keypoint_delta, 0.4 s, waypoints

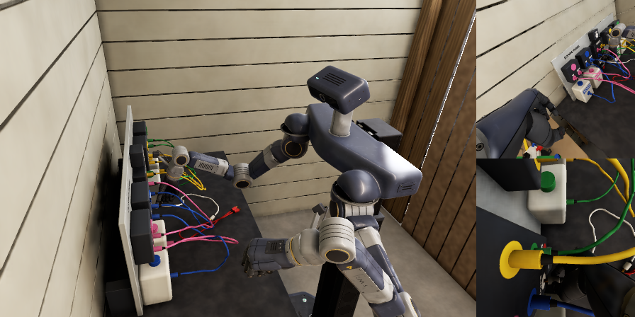R -322 878 1109, -48 62 -63, 4 73 69, 0, tips 7 39 123, 16 59 127, 7 45 62, -10 43 56, -22 41 51. L 59 627 555, -17 96 21, 95 22 -20, 12, tips 15 -28 124, 16 -66 125, 6 -44 75, -10 -40 66, -21 -39 59. Base. Camera 1014, 1 51 86, 100 -2 0

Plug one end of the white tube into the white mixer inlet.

R496497494500499498500499498t510522492i505470487m500500501r500500500l500500500 L499501499497498501505500499t500500500i500500500m500500500r500500499l501500499 B500500500
